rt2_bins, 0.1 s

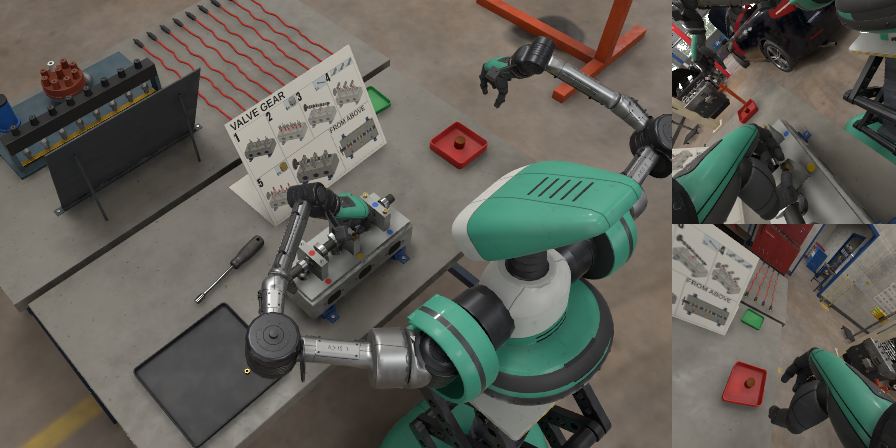R 472 -399 250, 0 0 -100, 97 -25 0, 23, tips 15 21 125, 15 73 125, 6 44 74, -10 40 66, -21 39 59. L 426 92 153, -1 1 -100, 14 99 1, 8, tips 18 -31 107, 18 -63 108, 6 -44 68, -10 -40 59, -22 -41 54. Base. Camera -263 698 1404, 47 -38 -80, -65 -76 -2

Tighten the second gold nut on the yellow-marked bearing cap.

0 128 128 128 128 128 128 195 128 128 128 128 128 128 128 128 128 128 128 128 128 128 128 129 128 128 129 126 165 235 128 128 128 128 128 128 128 128 129 128 128 128 128 128 128 128 128 128
